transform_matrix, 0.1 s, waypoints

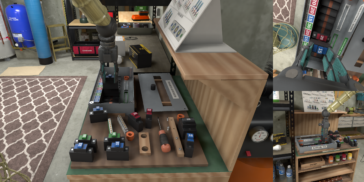R 727 -46 146, 0 0 -100, 91 -42 0, 41. Camera 470 -846 558, 38 77 -50, 90 -44 1
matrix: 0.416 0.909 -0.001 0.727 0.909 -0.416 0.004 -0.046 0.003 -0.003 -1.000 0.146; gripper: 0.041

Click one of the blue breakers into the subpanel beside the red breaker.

matrix: 0.424 0.906 -0.008 0.726 0.906 -0.424 -0.001 -0.046 -0.005 -0.006 -1.000 0.103; gripper: 0.030
